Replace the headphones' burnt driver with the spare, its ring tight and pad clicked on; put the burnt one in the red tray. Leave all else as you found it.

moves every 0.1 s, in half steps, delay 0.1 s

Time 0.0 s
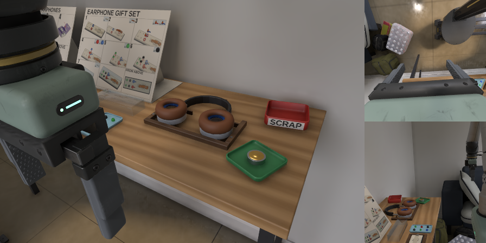C531 R472545287500600500415500553110e407431318

hold
R506502511500508500500
R514502527500522500500
R522504547500538500500
R531508563500552500500
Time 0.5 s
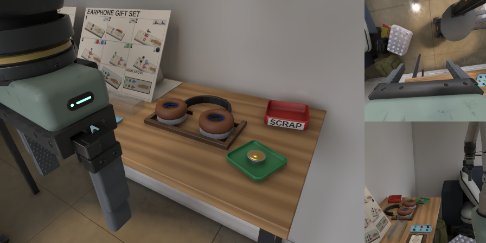C531 R475546293500600500425500566110e409432320

R539510579500566500500
R543510588500580500500
R543510592500586500500
R546510593500586500500
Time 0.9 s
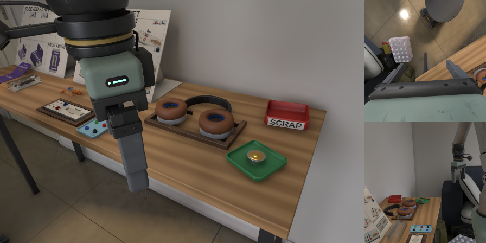C531 R484548312500600500473500596110e415434328

R546512593500588500500
R546512593502588499500
R544514594502586499500
R543516592500586500500
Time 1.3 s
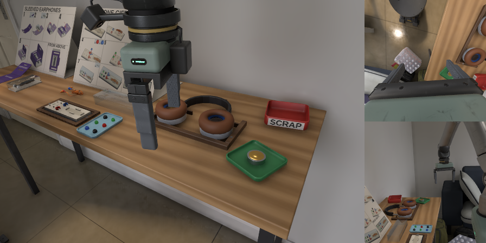C531 R494551333500600500540500592110e422438340

R545518591500586500500
R545520591499586498500
R544524590499586498500
R544526590502586499500
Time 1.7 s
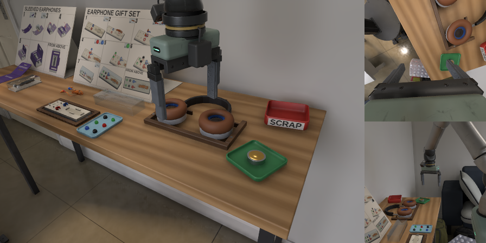C531 R504555354500600499588501548110e429446355

R543530588502588499500
R543534588499588498500
R541536587499580498500
R540536581502572499500
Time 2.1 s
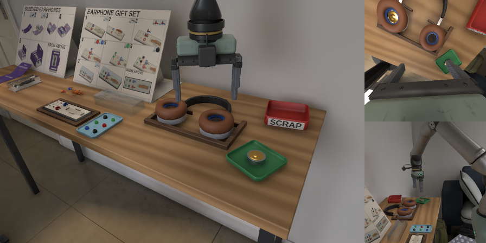C531 R513563374500600499599500484110e435459371

R534534566502560499500
R523532549500546500500
R514524531499530498500
R507516514501516497500
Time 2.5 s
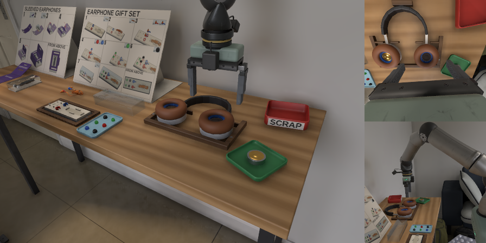C531 R519569385500600500586500450110e438469379

R505508504502506499500
R501504502500502500500
R500502500
hold
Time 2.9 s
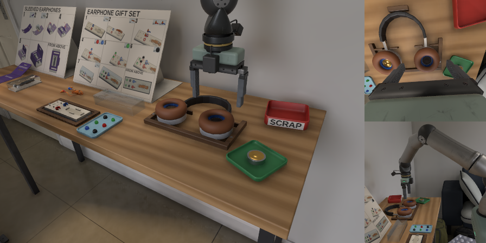C531 R519571386500600500585500447110e439470380

hold
hold
R500502500
R499510494
R498524488
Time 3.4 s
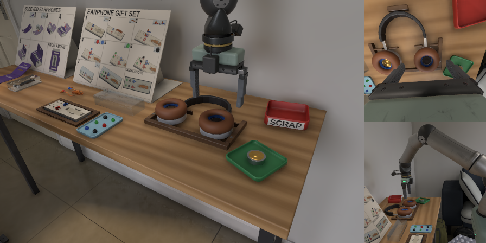C531 R519571385500600500585500447110e439470380

R497540486
R498554488
R499550494
R501538497
